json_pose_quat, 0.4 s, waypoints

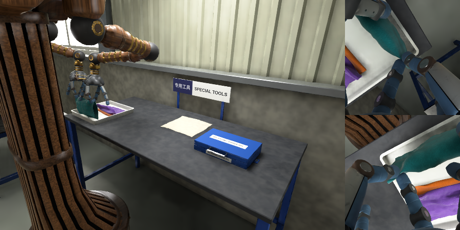R 306 243 149, -20 -7 -98, 92 34 -21, 0, tips 0 -20 177, 115 0 177, 0 -2 177, -116 0 177. L 288 439 153, -20 -5 -98, -95 -23 21, 0, tips 0 12 183, 116 0 177, 0 -6 182, -116 0 177. Base. Camera -353 -1090 579, 69 63 -36, 68 -74 1
{"right": {"position": [0.306, 0.243, 0.149], "rotation": [0.061, -0.569, -0.816, 0.086], "gripper": 0.000, "thumb": [0.000, -0.020, 0.177], "index": [0.115, 0.000, 0.177], "middle": [0.000, -0.002, 0.177], "ring": [-0.116, 0.000, 0.177]}, "left": {"position": [0.288, 0.439, 0.153], "rotation": [0.083, 0.780, -0.617, -0.064], "gripper": 0.000, "thumb": [0.000, 0.012, 0.183], "index": [0.116, 0.000, 0.177], "middle": [0.000, -0.006, 0.182], "ring": [-0.116, 0.000, 0.177]}, "base": [0.000, 0.000, 0.000]}

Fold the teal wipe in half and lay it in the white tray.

{"right": {"position": [0.306, 0.241, 0.149], "thumb": [0.000, 0.003, 0.163], "index": [0.116, 0.000, 0.177], "middle": [0.000, -0.034, 0.151], "ring": [-0.116, 0.000, 0.176]}, "left": {"position": [0.289, 0.438, 0.153], "thumb": [0.000, -0.024, 0.159], "middle": [0.000, 0.038, 0.150]}}
